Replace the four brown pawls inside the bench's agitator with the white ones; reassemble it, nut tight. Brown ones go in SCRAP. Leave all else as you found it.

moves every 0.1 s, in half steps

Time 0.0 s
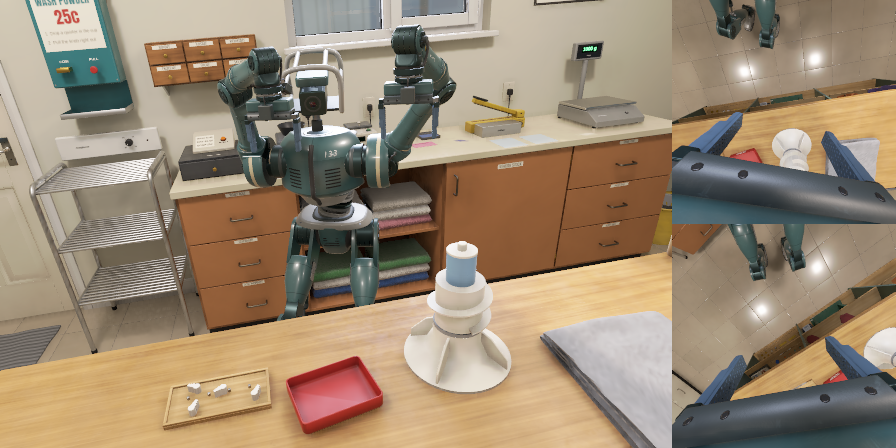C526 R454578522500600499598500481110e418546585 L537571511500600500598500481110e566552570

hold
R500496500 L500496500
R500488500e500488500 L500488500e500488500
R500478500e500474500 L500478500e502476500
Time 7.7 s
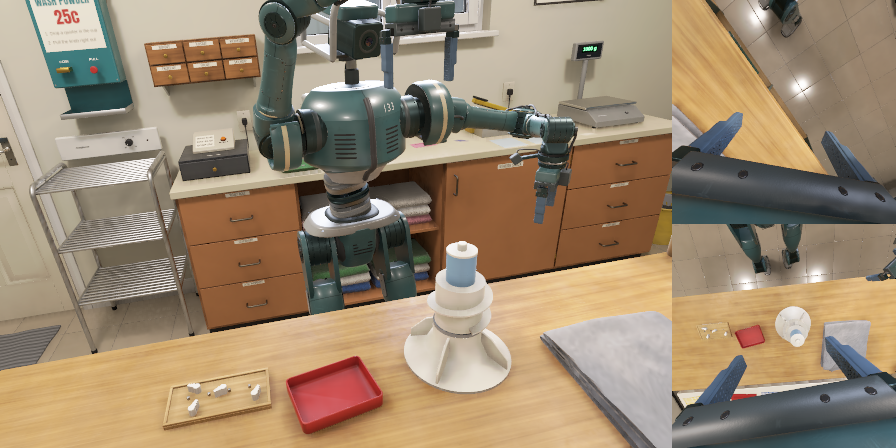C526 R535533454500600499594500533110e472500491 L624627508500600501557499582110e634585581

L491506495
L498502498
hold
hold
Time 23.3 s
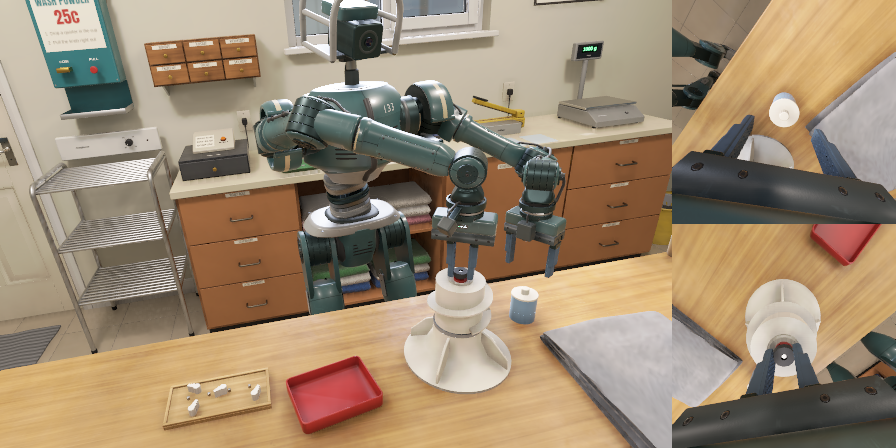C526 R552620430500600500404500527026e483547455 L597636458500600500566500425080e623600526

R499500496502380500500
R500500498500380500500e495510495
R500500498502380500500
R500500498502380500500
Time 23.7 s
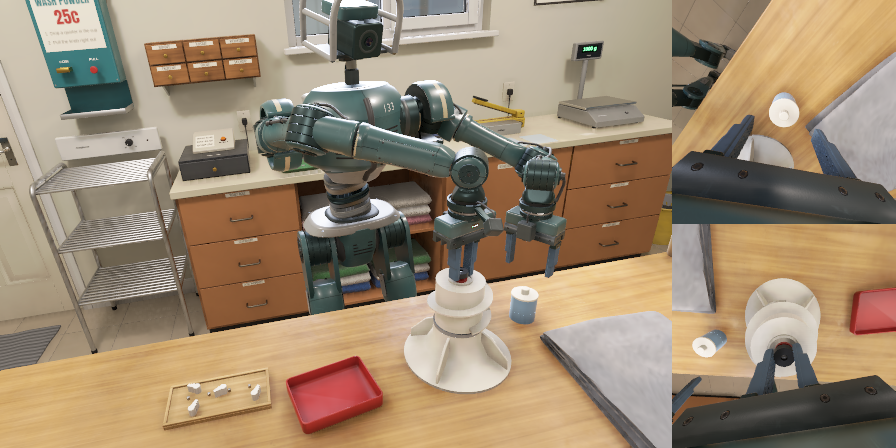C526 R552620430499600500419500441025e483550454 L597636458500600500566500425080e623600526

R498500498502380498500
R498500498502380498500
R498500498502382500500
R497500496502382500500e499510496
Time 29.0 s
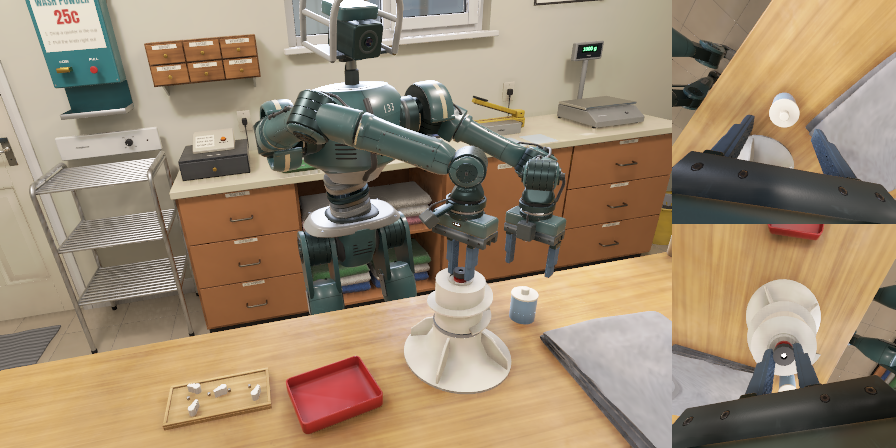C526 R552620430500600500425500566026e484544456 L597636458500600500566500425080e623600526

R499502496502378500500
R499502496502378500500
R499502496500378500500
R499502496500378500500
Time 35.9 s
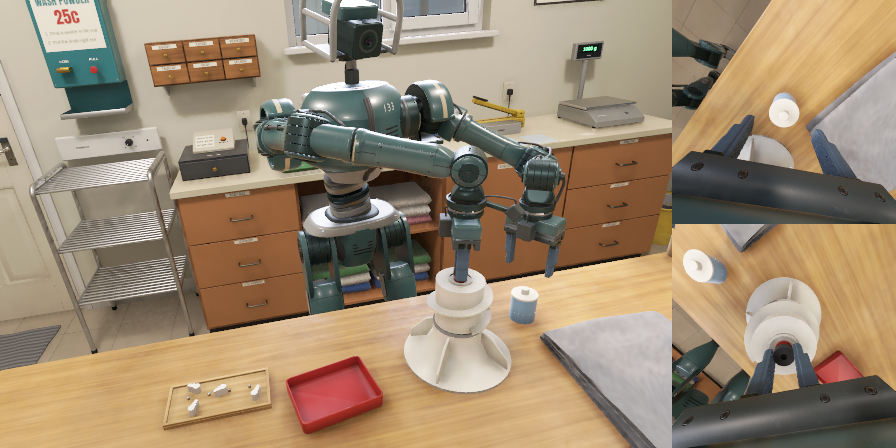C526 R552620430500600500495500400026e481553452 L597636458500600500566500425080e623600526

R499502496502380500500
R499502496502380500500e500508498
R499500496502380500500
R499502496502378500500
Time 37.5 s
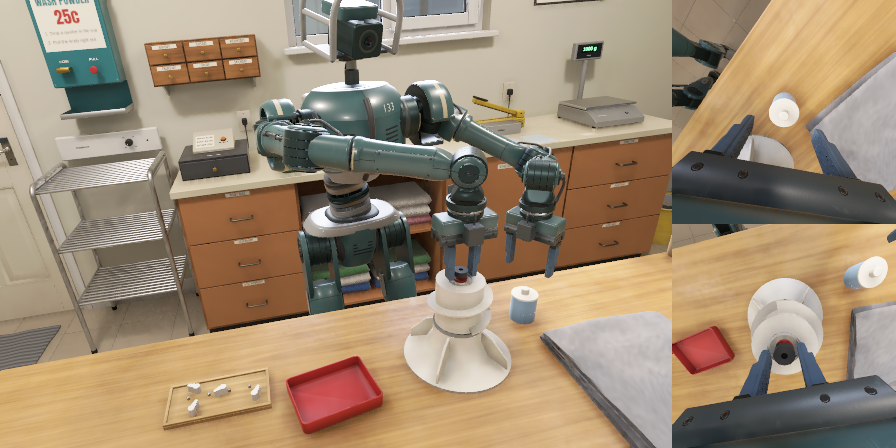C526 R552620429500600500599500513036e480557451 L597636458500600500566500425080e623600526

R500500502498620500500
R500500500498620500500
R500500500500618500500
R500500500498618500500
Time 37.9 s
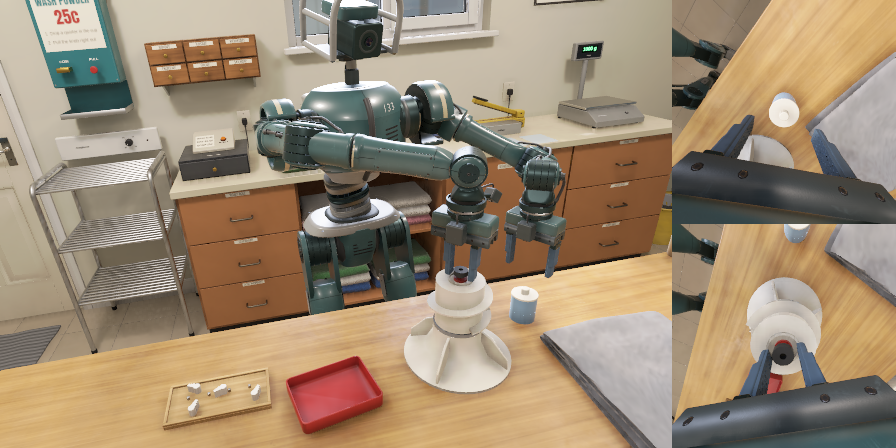C526 R552620429500600500572500431036e480556451 L597636458500600500566500425080e623600526

R500500500498620500500e505486503
R500498500498620500500
R500498500498620500500
R500500500498620500500
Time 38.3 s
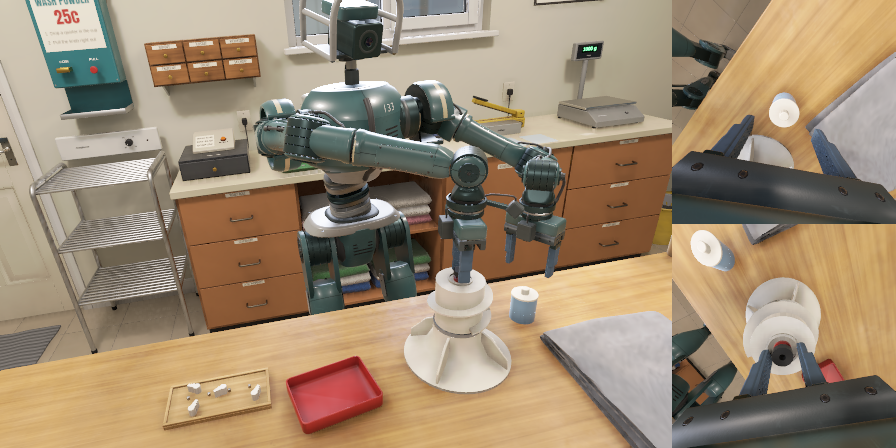C526 R552619429500600500491500400036e481553452 L597636458500600500566500425080e623600526

R500500500498620500500
R500500500498618500500e505484505
R500500500498620500500
R500500500498620500500
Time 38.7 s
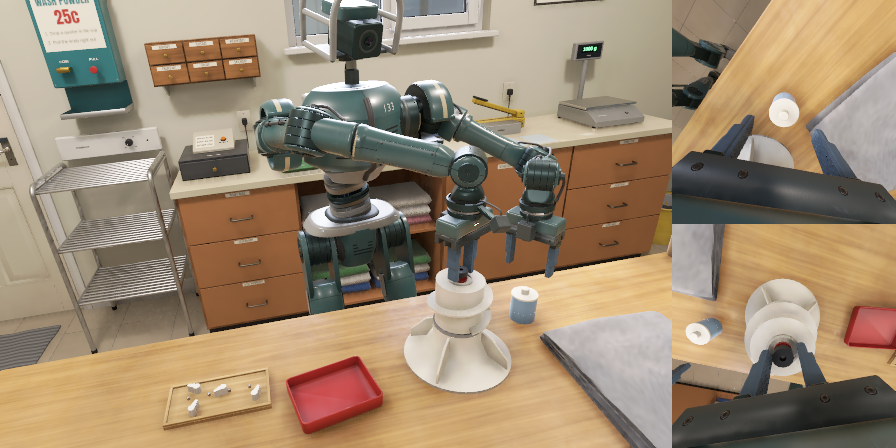C526 R552619429500600500417500445036e482550453 L597636458500600500566500425080e623600526

R500500500498620500500
R502500500498618500500
R500498500498620500500e507482509
R500498500500620500500
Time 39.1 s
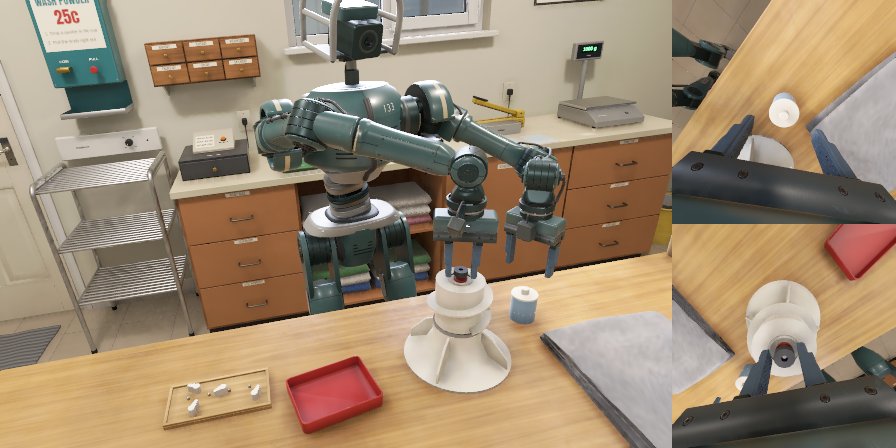C526 R552619429500600500405500531036e483547455 L597636458500600500566500425080e623600526

R500500500500620500500
R500500500498618500500
R500500500498618500500
R500500500498620500500
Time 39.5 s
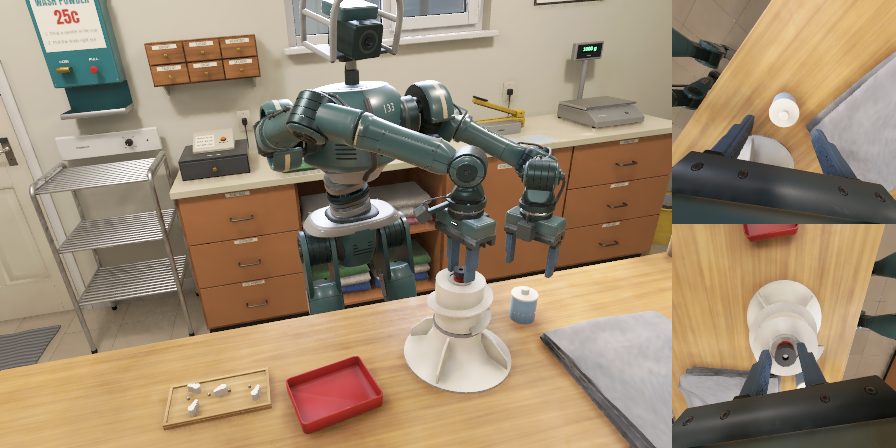C526 R552620429500600500464500593036e484544456 L597636458500600500566500425080e623600526

R500500500500612500500e514480514
R500498502500570500500
R502498500500524500464
R500500500
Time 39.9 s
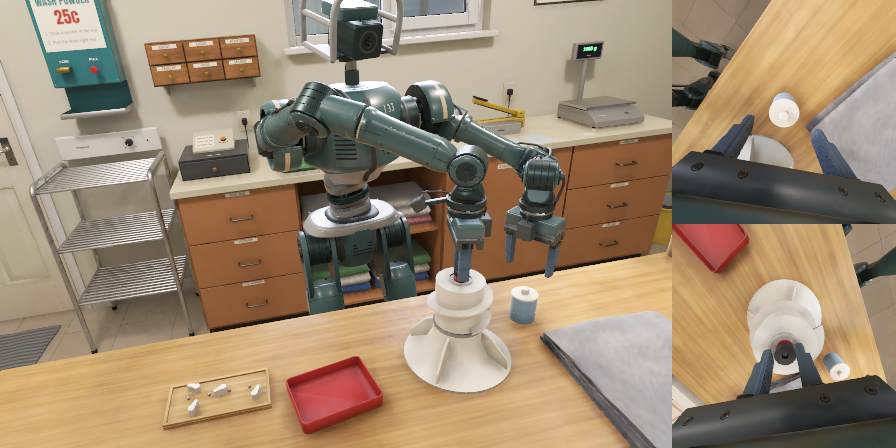C526 R552619430500600501506499600028e486541458 L597636458500600500566500425080e623600526

hold
hold
hold
hold
R499502496500450500500
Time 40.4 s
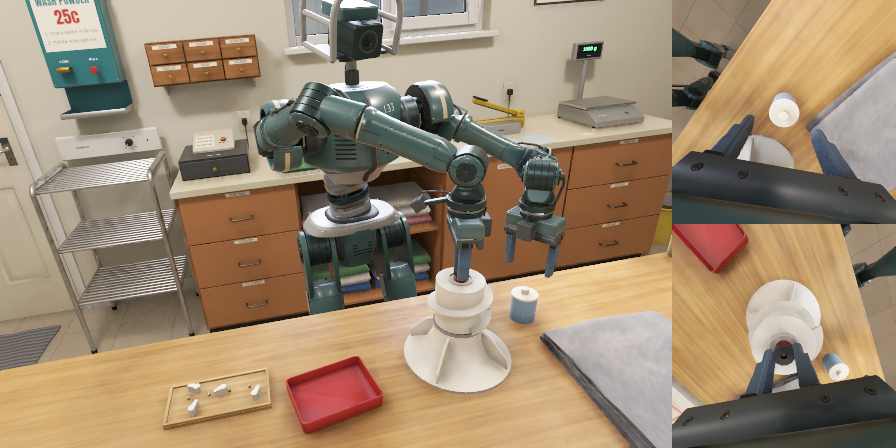C526 R552619430500600501501499600027e486541458 L597636458500600500566500425080e623600526

R499502496500400500500
R499502496500382500500
R499502496500378500500
R499502496502378500500
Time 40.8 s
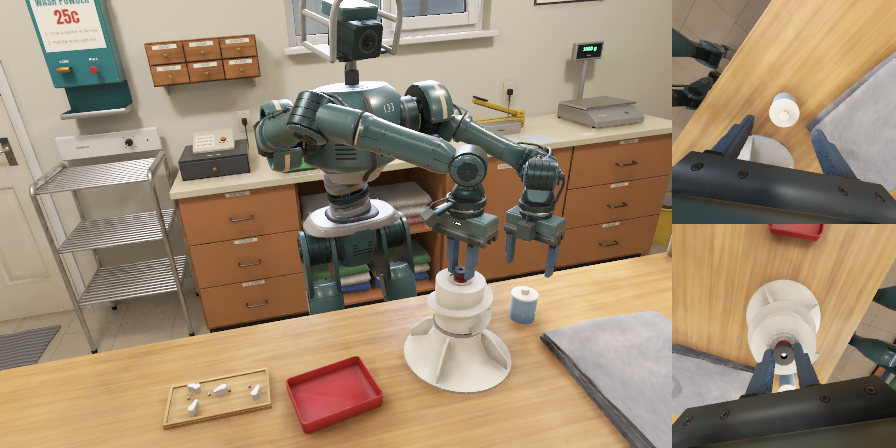C526 R552619430500600500425500566027e484545456 L597636458500600500566500425080e623600526

R499502496502380500500
R499502496502378500500
R499502496502378500500
R499502496502380500500
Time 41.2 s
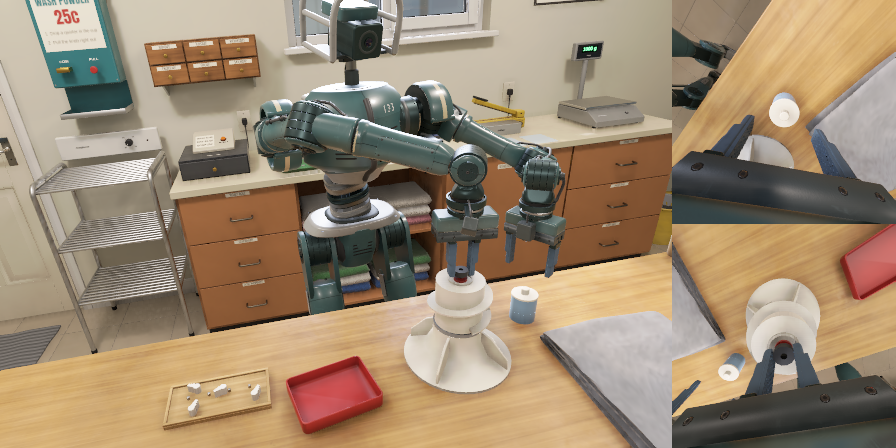C526 R552619430500600500402500482027e482548454 L597636458500600500566500425080e623600526

R499504496502380500500
R499504496502378500500
R499504496502378500500e497510496
R499504496502378500500
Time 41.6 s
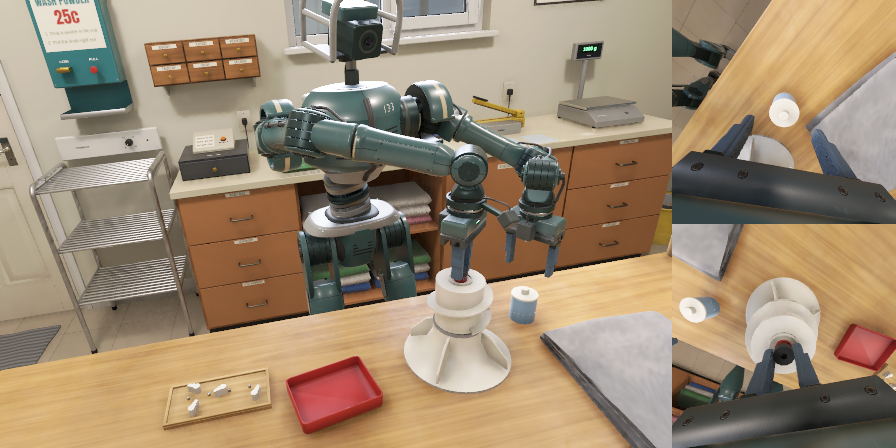C526 R552619430499600500452499412027e482551453 L597636458500600500566500425080e623600526

R501504496502378498500
R501504496504378499500
R499504496504380499500
R499504496504380499500
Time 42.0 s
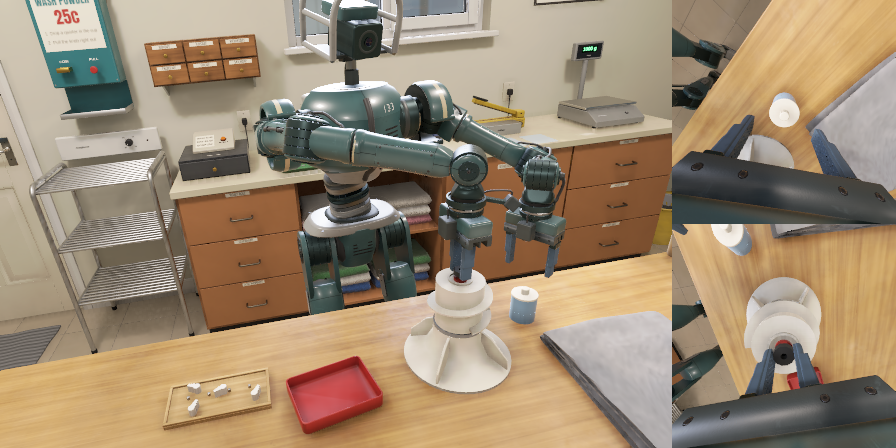C526 R552619430500600499539500408027e481554452 L597636458500600500566500425080e623600526

R500504498504378499500
R500504498504378499500
R500504498502378500500
R500504498502378500500e502508498
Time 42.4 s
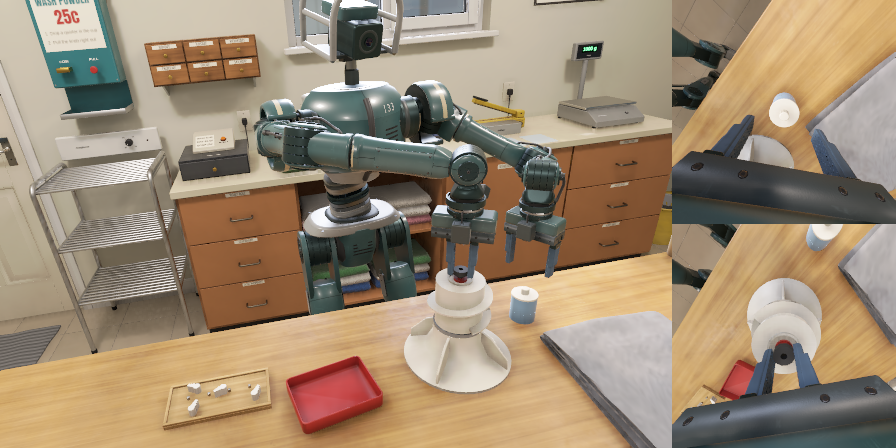C526 R552619430501600499596499473027e480556451 L597636458500600500566500425080e623600526

R500504498502378502500
R500504498502378502500
R498504498502388502510
R498504498502428502500
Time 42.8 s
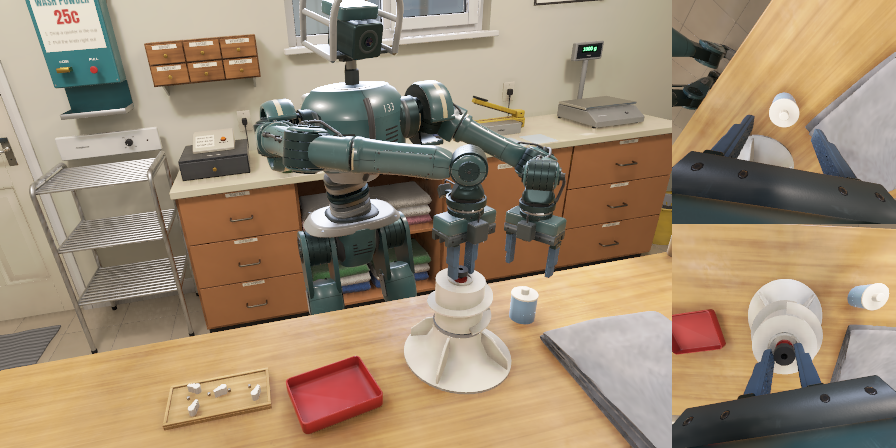C526 R552619429500600500585500552034e480558451 L597636458500600500566500425080e623600526

hold
hold
R500500500500508500500
R500500500498550500500
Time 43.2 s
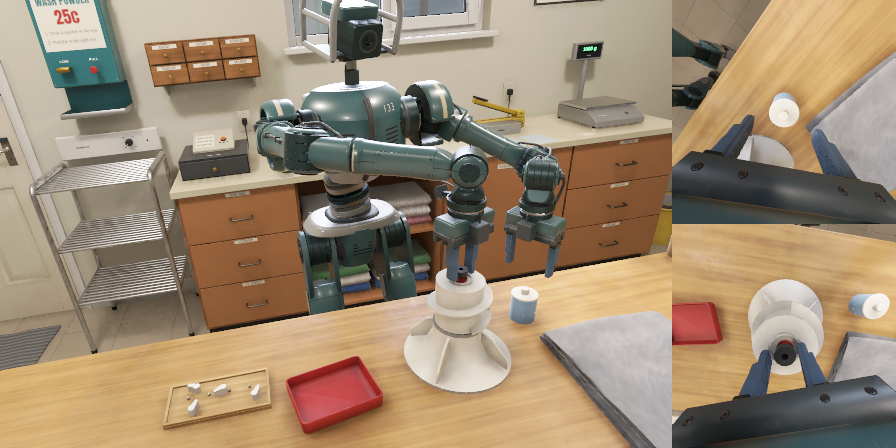C526 R552619429500600500586500551037e480558451 L597636458500600500566500425080e623600526

R500500500498594500500
R500500500498614500500e503484504
R502500500498618500500
R500498500498620500500
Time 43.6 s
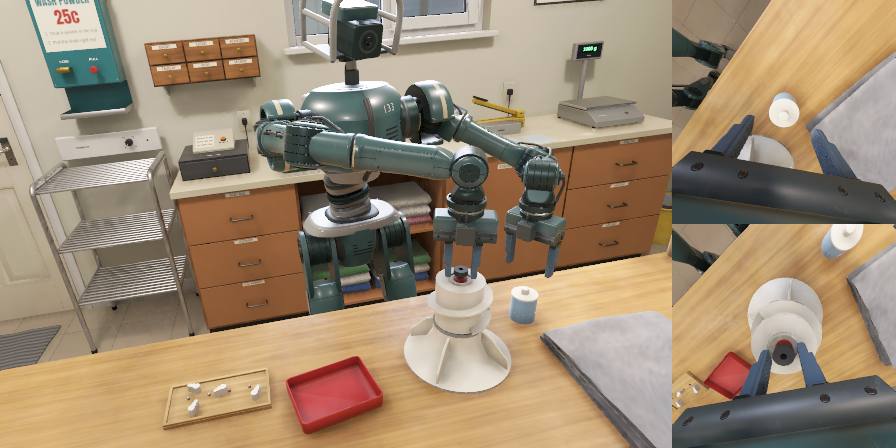C526 R552619429500600500595500469037e480556452 L597636458500600500566500425080e623600526

R500500500498620500500
R500500500498620500500
R500500500498618500500
R500500500498618500500
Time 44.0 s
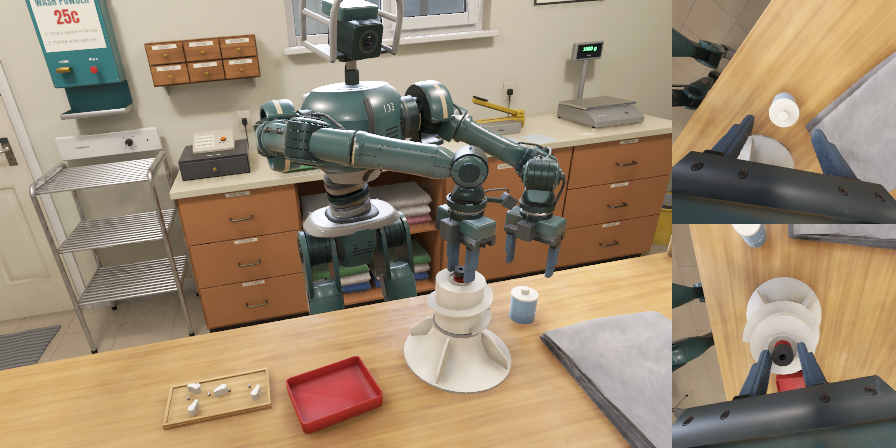C526 R552619429500600500535500406037e481554452 L597636458500600500566500425080e623600526

R500500500498620500500
R500498500498620500500
R500498500498620500500
R500500500498618500500e505482505
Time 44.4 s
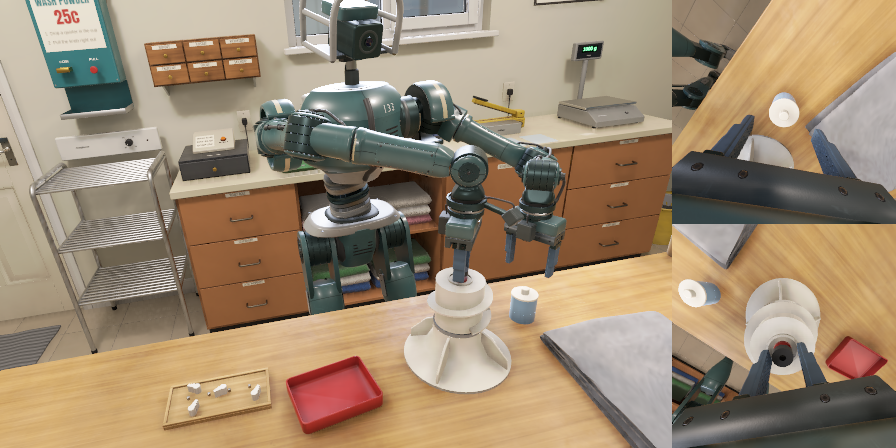C526 R552619429500600500459500409037e481552453 L597636458500600500566500425080e623600526

R500502500498618500500
R500500500498620500500
R500500502498620500500
R502498500498620500500
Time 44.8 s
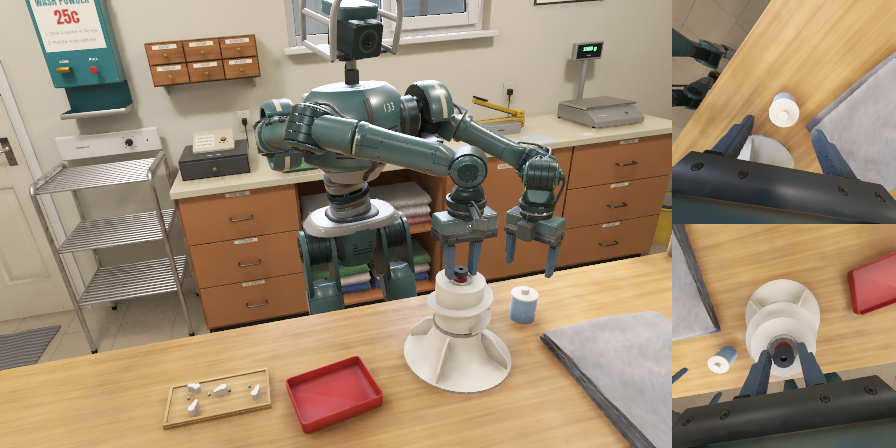C526 R552619430500600500401500486037e482549454 L597636458500600500566500425080e623600526

R500498500498618500500
R500500500498620500500
R500500500500620500500e510482511
R500500500500618500500
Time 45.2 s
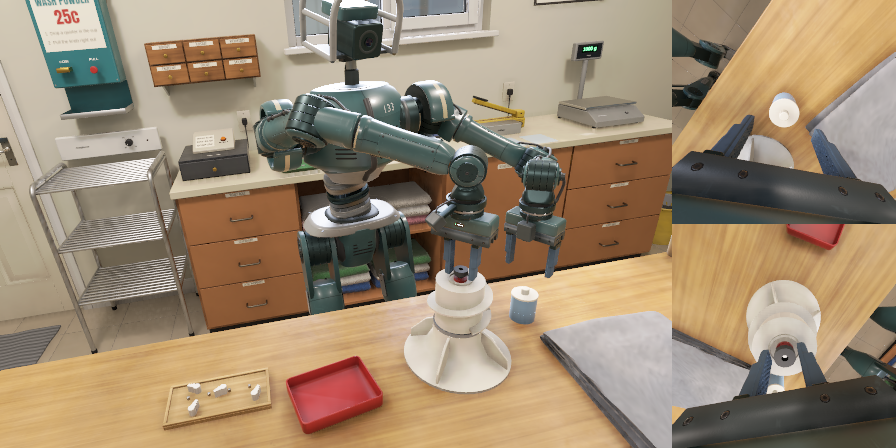C526 R552619429500600500427500569037e484546455 L597636458500600500566500425080e623600526

R500500500498618500500
R500500500498620500500
R500500500498612500500
R500500500500570500500
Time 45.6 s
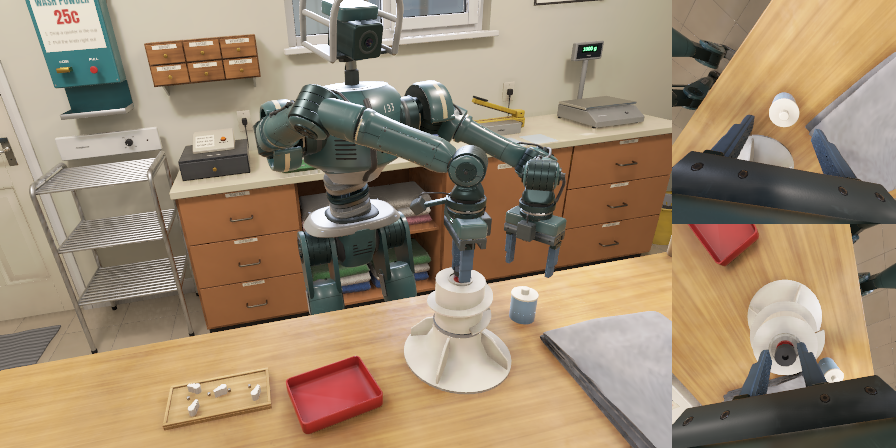C526 R552619429500600500502500600037e485542458 L597636458500600500566500425080e623600526

R500500500500524500464
hold
hold
R499500496500500500500
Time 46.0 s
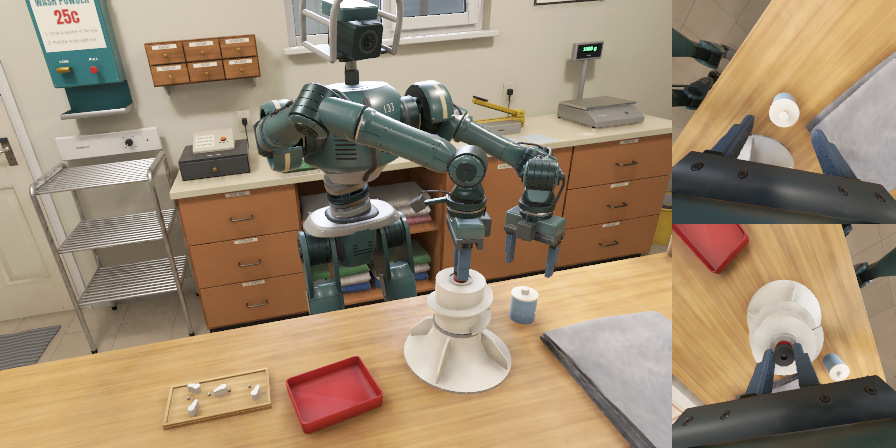C526 R552619430500600500506500600026e486542458 L597636458500600500566500425080e623600526

hold
hold
R499500496500450500500
R499500496500400500500
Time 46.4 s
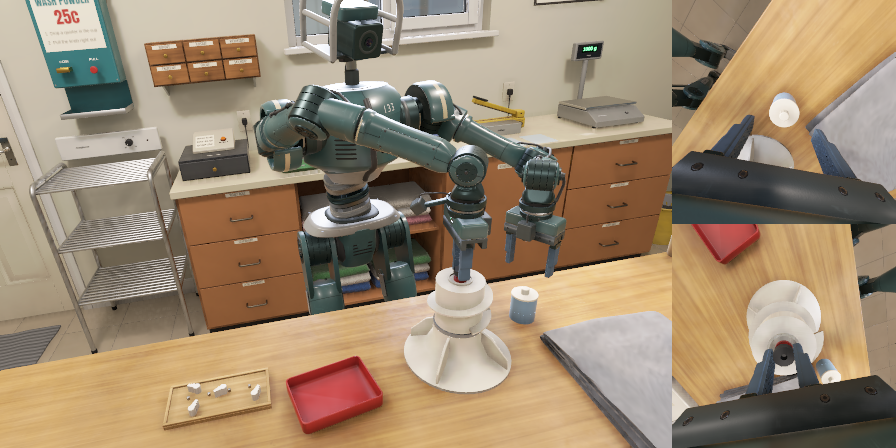C526 R552619430500600500482500598026e485543458 L597636458500600500566500425080e623600526

R499500496502380500500
R499500496502378500500
R499500496502380500500
R499500496502380500500
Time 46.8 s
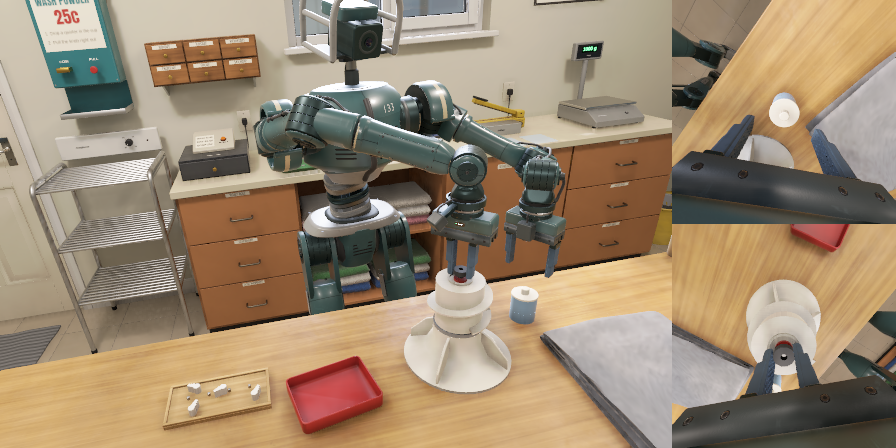C526 R552619430500600500412500548026e483546455 L597636458500600500566500425080e623600526

R499500496502380500500
R499500496502378500500e497512494
R499500496502378500500
R499500496502380500500
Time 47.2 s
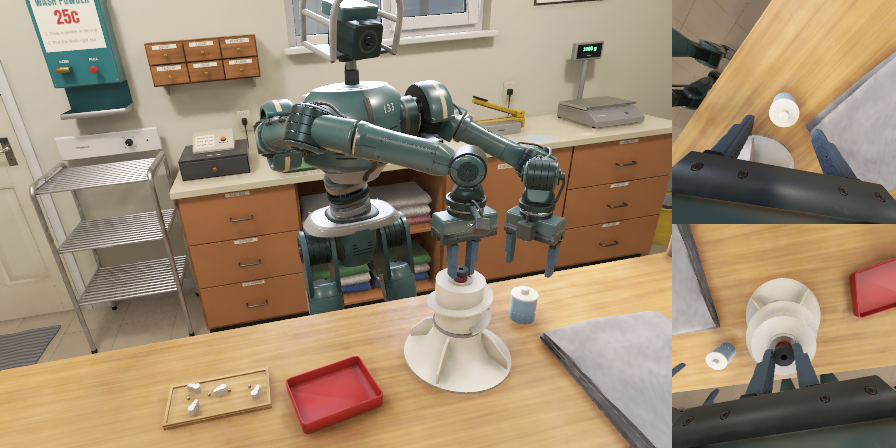C526 R552619430500600500408500461026e482549454 L597636458500600500566500425080e623600526

R499500496500380500500
R499500496500380500500
R499502496502378500500
R499502496502378500500
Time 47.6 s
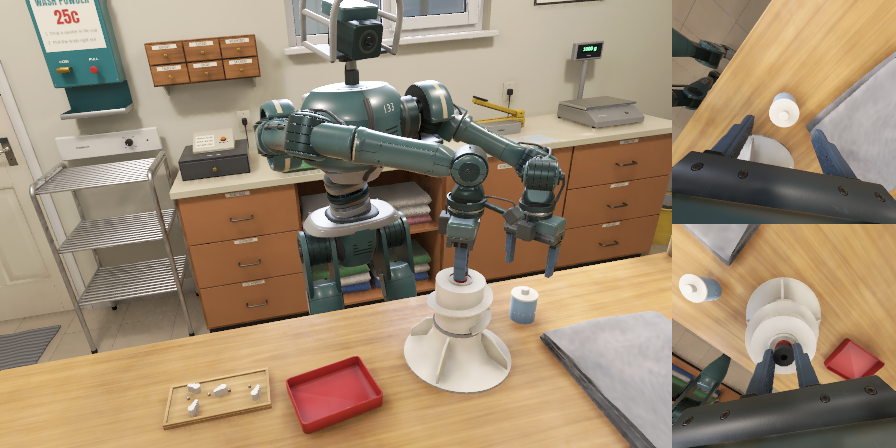C526 R552619430499600500473500404026e481552453 L597636458500600500566500425080e623600526

R499502496502380498500
R499502496502378498500
R499502496502378500500e498506498
R499502496502380500500
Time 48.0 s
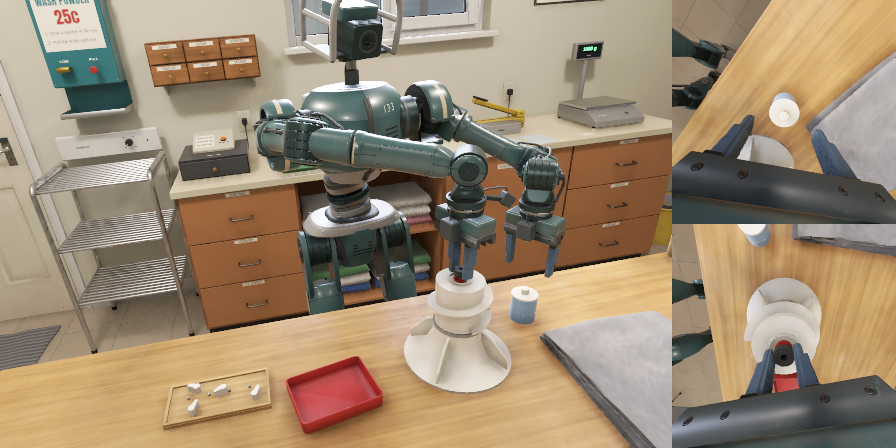C526 R552619430500600499559499419026e480554452 L597636458500600500566500425080e623600526

R499502496502380500500
R499502496504380501500
R499502496502378502500
R500502498502378500500
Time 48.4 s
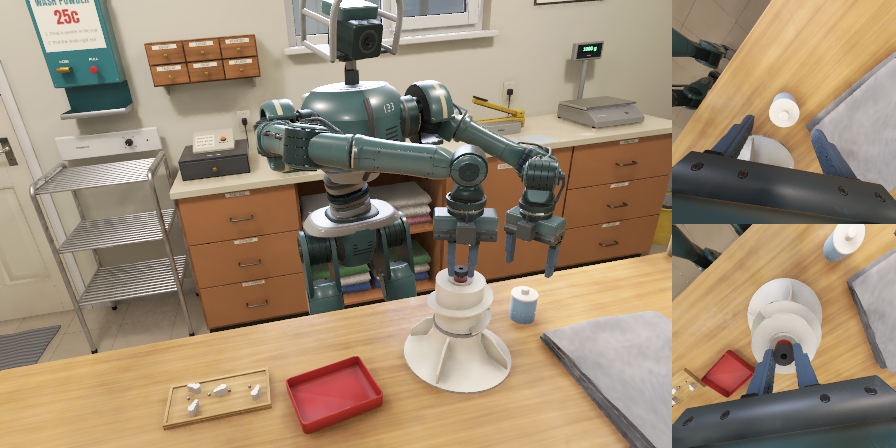C526 R552619429500600500600500495025e480557451 L597636458500600500566500425080e623600526

R500502500502378500500
R500502500502388500500
R498498500500430500500
R498494498500474500500
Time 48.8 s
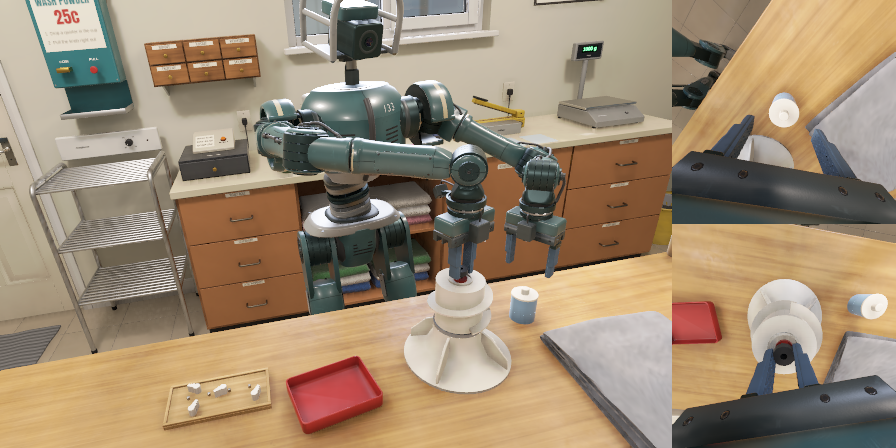C526 R552619430501600500582500557025e480559451 L597636458500600500566500425080e623600526

hold
R498496500
hold
hold
R490472499
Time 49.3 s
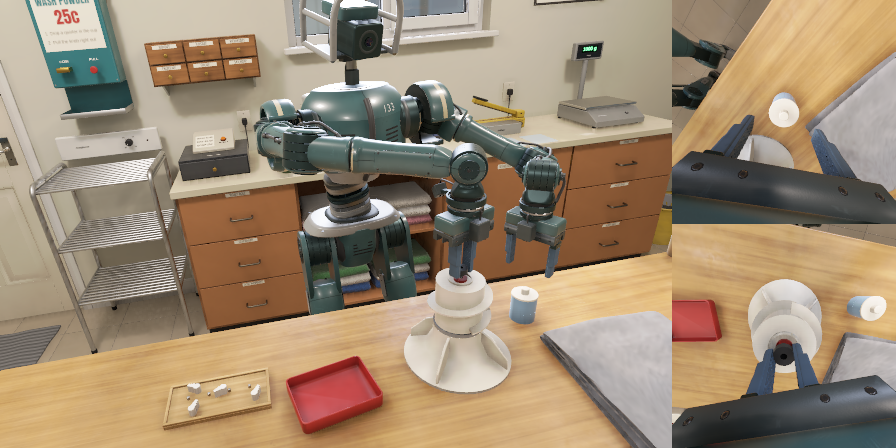C526 R552618430501600500582500557025e479558451 L597636458500600500566500425080e623600526

R476450501 L498496498502504500530
R440460506e440466488 L485474492500520500500e504472485
R411490510 L472452484500538500500e506448471
R392508511 L460434475500556500500e502430457
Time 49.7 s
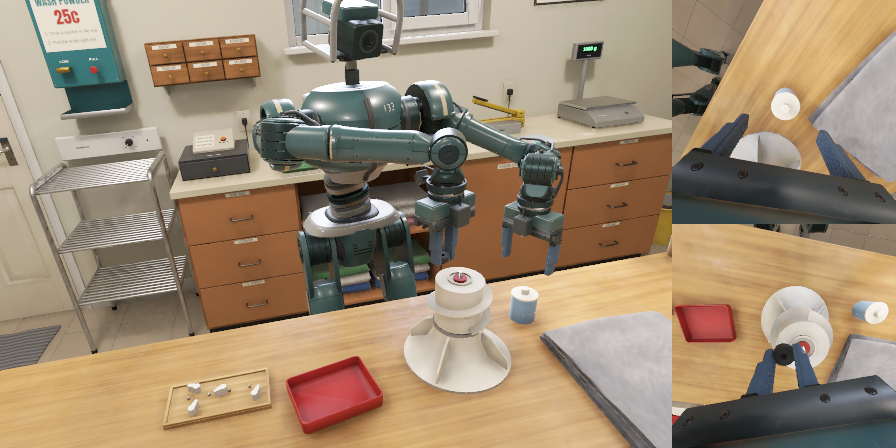C526 R540611431500600499582500557025e467552448 L594631456500600500554500416099e623594523

R388514511 L449426467500568500500e493420448
R391522513 L440432462500572500500e482418444
R391530513 L436442458500572500500e468434440
R394540510 L427456453500572500500e453458438
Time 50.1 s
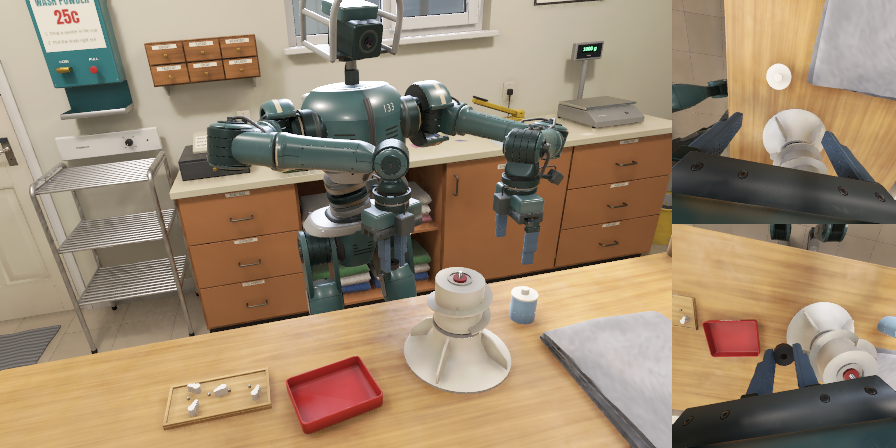C526 R517616433501600499582500557025e442553448 L581616448501600500505500400110e620578511

R398548510 L420468448500572502500e441474435
R405558511 L416476447500570500500e431478435
R409566510 L416480445498570500500e427480441
R411570510 L418484445498568500500e424480448
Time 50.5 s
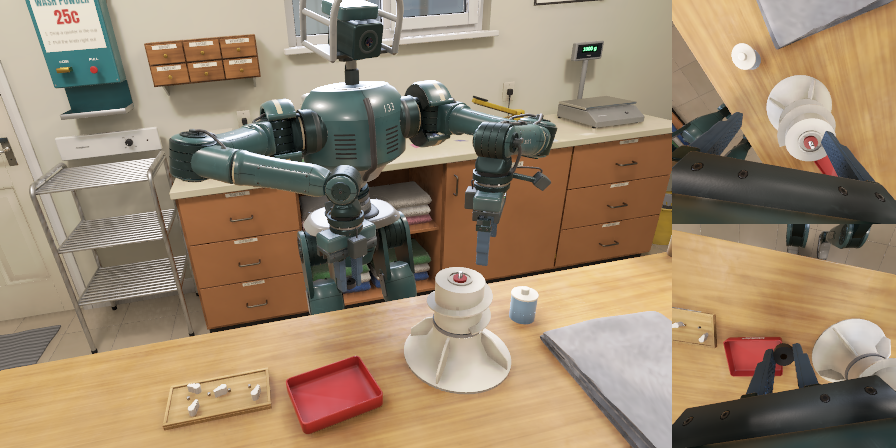C526 R495628435501600500582500557025e423559452 L563610437501600500452500412110e605572497

R411570510 L425494452500562500500e428482457
R413570510500500502500 L447514467500546500500
R418574509 L471532482498524500500
R438578506 L491524493498510500500
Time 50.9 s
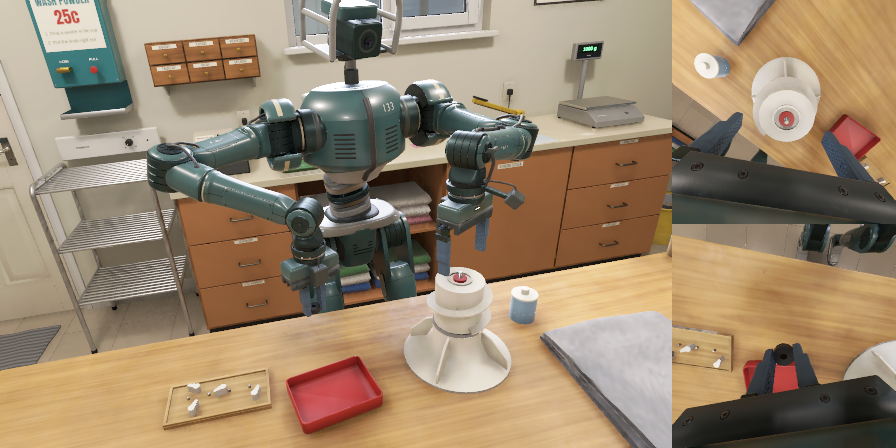C526 R476644437500600500582500557025e408565459 L551613429501600500426501433110e593571490

R460584503
R480586501 L500500500
R494582499
R500562500
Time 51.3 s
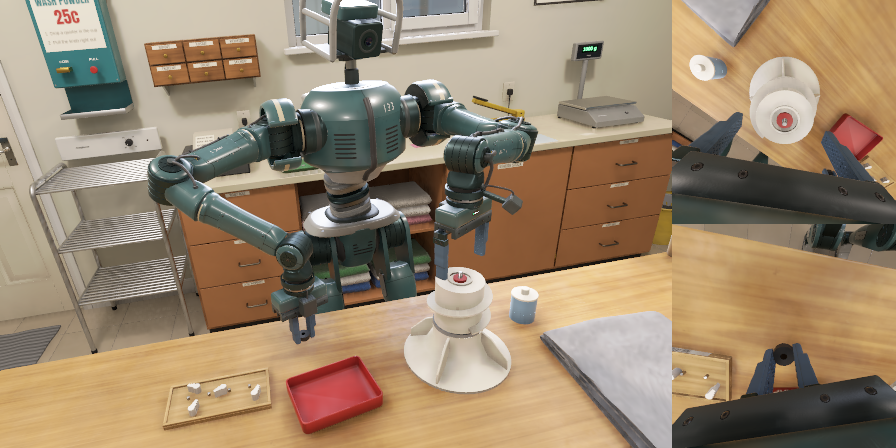C526 R471662437500600500582500557025e408573460 L551614429501600500425501434110e593572490

R500538500
R500526500 L500500500
R500522500
R500512500
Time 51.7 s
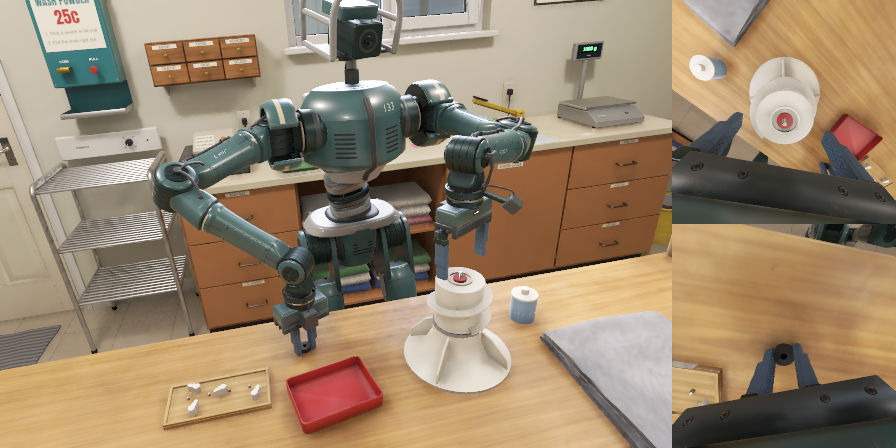C526 R471668437500600500582500557025e409576459 L551613429501600500425500434110e593572490

hold
hold
hold
R500510500500500500515
hold
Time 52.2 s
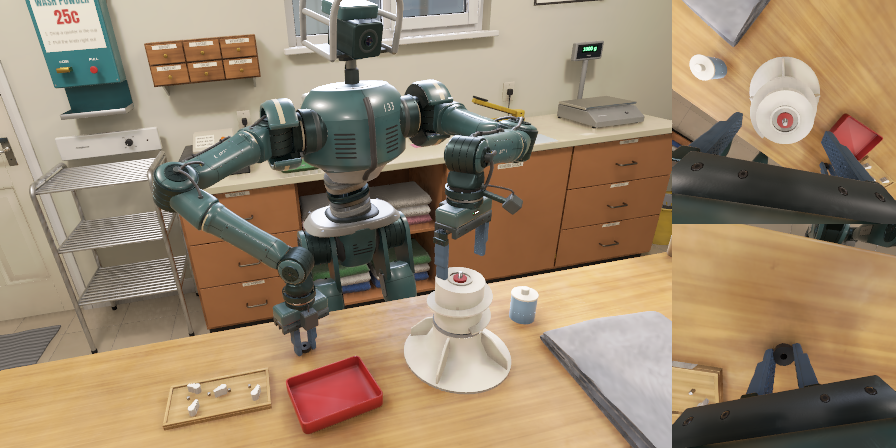C526 R471668437500600499582500557025e409576459 L551614429501600500425500434110e593572490

hold
hold
R507502505502500500500 L502504500
R509478505 L502528498
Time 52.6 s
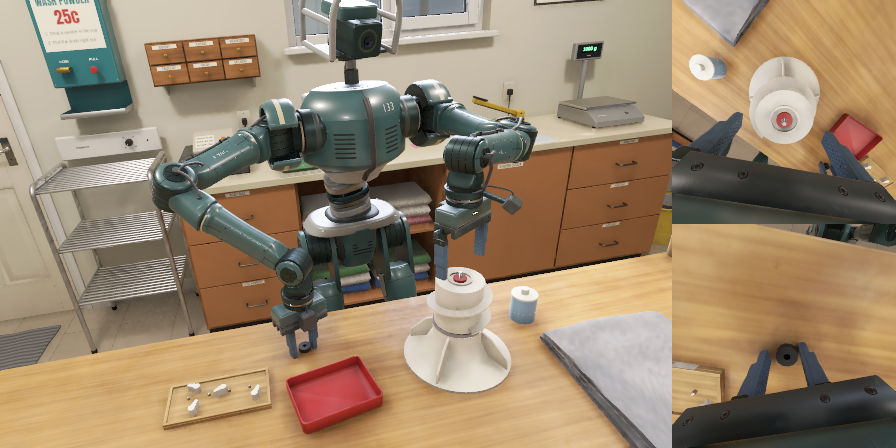C526 R470669437500600500582500557039e409576459 L551614429501600500425500434110e593572490

R504444501e492472503 L500550498
R502416498 L498550498
R500402498 L498536500
R498400486 L500518500
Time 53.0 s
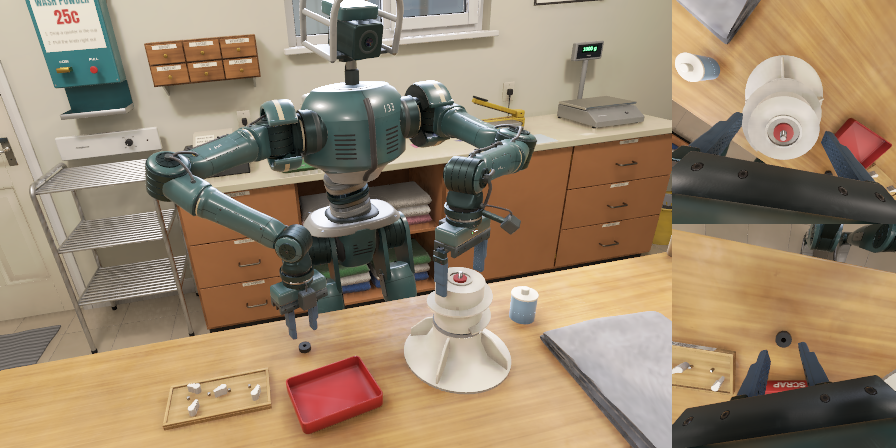C526 R471653437500600500582500557040e405569461 L551623429501600500425501434110e593577490

R494408473 L500506500
R493426467
R494446471
R498470482
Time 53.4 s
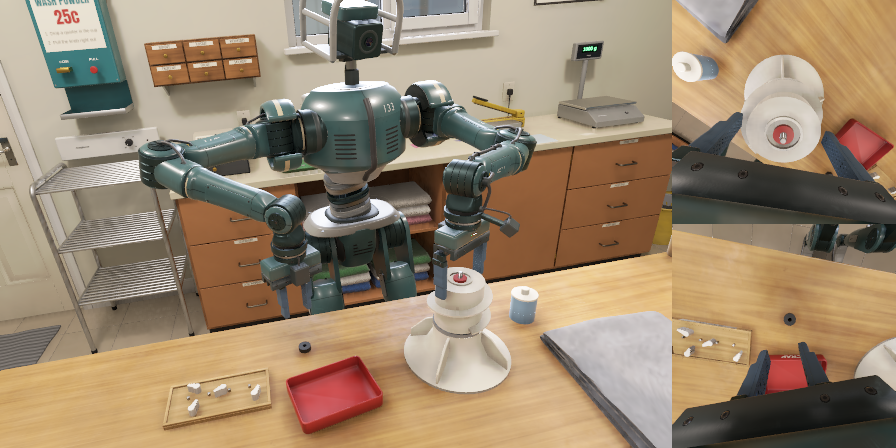C526 R470637431500600500582500557040e403564463 L551624429501600500425500434110e593577490

hold
hold
L500500500500500500492
hold
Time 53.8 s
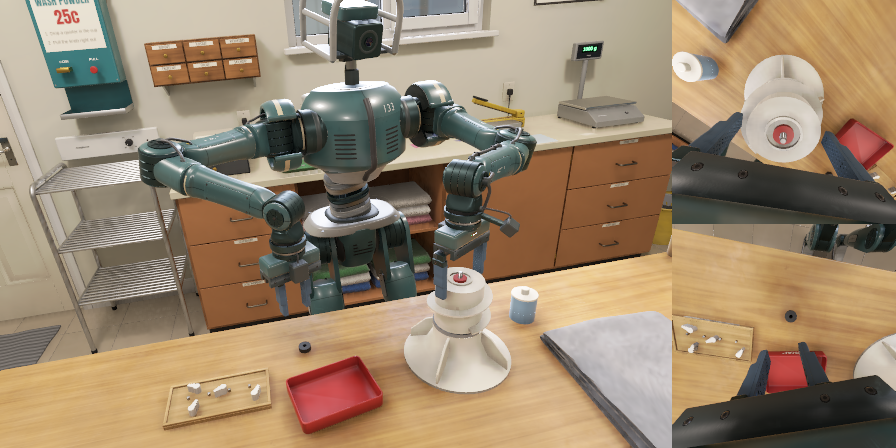C526 R470635430500600500582500557040e404563463 L551624429501600500425500434108e593577490

hold
L500500500500500500492
hold
L500500500500500500492
